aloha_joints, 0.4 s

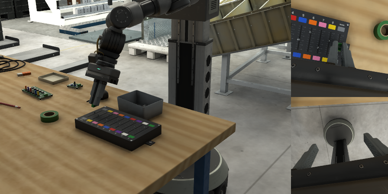R joints 137 16 -106 127 -60 34 -156, 375 -98 343, 0 0 -100, 0 -100 0, 110. L joints 85 -10 -117 26 -49 6 126, 773 41 76, 45 -9 -89, -18 -98 1, 9. Torso joints 744. Camera 1668 761 533, -80 -47 -36, -50 87 -2
[1.476, -0.181, -2.046, 0.451, -0.856, 0.101, 2.203, 0.08, 2.389, 0.276, -1.851, 2.209, -1.041, 0.600, -2.727, 1.00, 0.744]

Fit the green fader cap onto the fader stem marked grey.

[1.442, -0.225, -2.093, 0.345, -0.834, 0.157, 2.178, 0.00, 2.388, 0.277, -1.851, 2.209, -1.041, 0.599, -2.727, 1.00, 0.744]
